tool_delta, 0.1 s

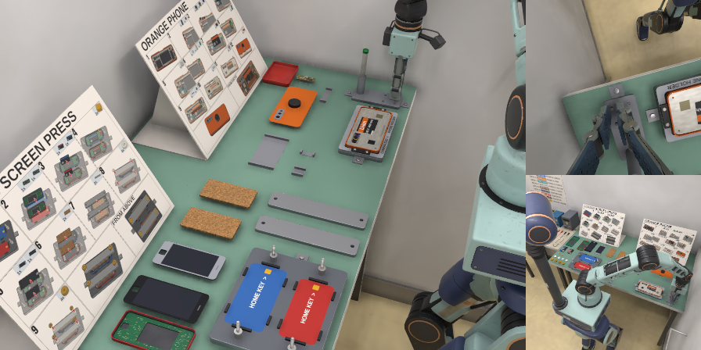R 357 904 1412, 0 100 1, -34 1 -94, 12. Base. Camera 933, 1 64 76, 100 -2 0

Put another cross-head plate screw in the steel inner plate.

R500500498500500500500
